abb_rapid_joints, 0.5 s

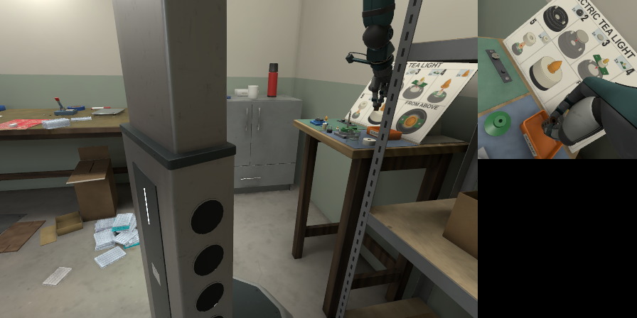R joints 6 78 84 -18 0, 658 -43 921, -1 0 -100, 99 -10 -1, 4, tips 15 34 124, 16 59 125, 7 45 63. Torso joints 936. Base. Camera -270 -431 1034, 58 73 -36, 79 -61 2
MoveAbsJ [5.6,77.8,83.8,-18.2,0.2], vmax, fine, tool0;
g_MoveTo 3.7;
Set_thumb [15.2,33.6,123.9];
Set_index [15.7,59.1,125.3];
Set_middle [6.7,45.3,62.6];
Set_torso [935.8];
Set_base [0.0,0.0,0.0];

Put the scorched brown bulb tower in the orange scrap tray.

MoveAbsJ [6.7,86.4,70.3,-13.6,-0.2], vmax, fine, tool0;
g_MoveTo 0.0;
Set_thumb [16.1,43.2,121.1];
Set_index [16.8,49.4,122.3];
Set_middle [6.7,45.3,62.4];
